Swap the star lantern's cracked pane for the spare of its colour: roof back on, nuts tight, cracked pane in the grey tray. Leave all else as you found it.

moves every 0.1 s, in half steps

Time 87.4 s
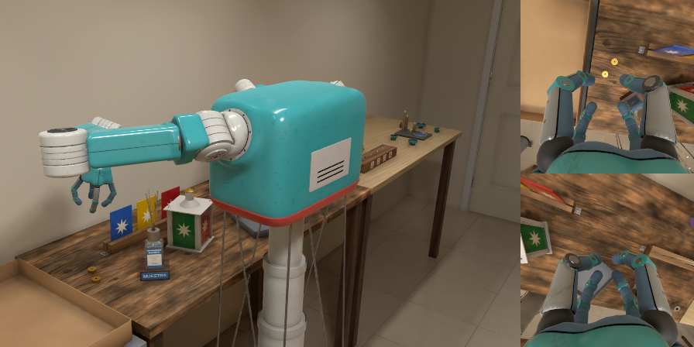C520 R474643717474595518585514550024t500481623i519500623m500519623r481500623e554608736 L389645592473595514470478593050t500532623i531500623m500468623r468500623e403587512

Re500500500 L537416541497522499500e484472531
L558446563501522497500
L573472580502522496500
L580488587502522496500
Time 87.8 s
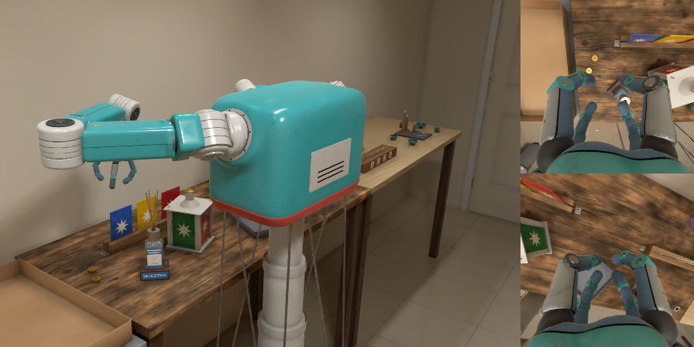C520 R474643717474595518585514550024t500481623i519500623m500519623r481500623e554608736 L402635607478596519487478597050t500532623i531500623m500468623r468500623e398586524

L582494588503522498500
L585496589505522497500
L583498590505522497500
L583498590505522497500e498514614
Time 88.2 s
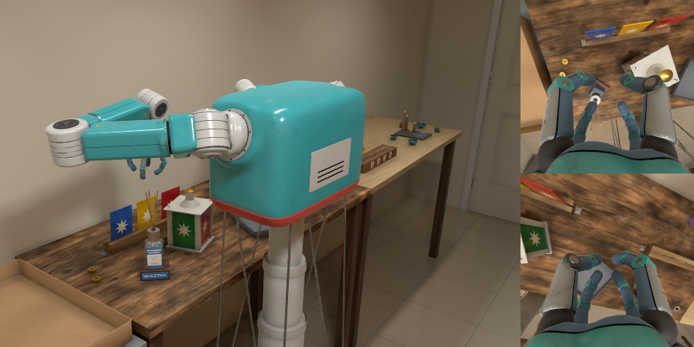C520 R474643717474595518585514550024t500481623i519500623m500519623r481500623e554608736 L421635628484595525503475597050t500532623i531500623m500468623r468500623e393593549

L583498590505522497500
L582498588502522496500
L581502586502522496500
L572514578501520497500
